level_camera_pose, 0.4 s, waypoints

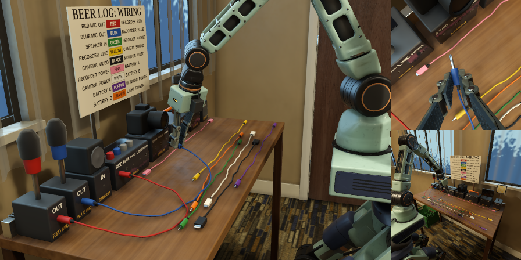R -64 387 1122, -23 94 25, 72 0 69, 13. Base. Camera 480, -1 30 95, 100 3 0
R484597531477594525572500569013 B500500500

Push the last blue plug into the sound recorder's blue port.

R464603500469594513539500592000
